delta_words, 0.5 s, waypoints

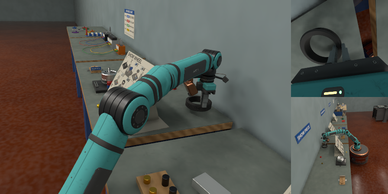R 302 465 1005, 0 100 0, 16 0 -99, 15. Base. Camera 535, 2 40 92, 100 -4 0

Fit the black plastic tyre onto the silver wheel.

R left 5 up 107 near 114 cw 7 close 8 B500500500
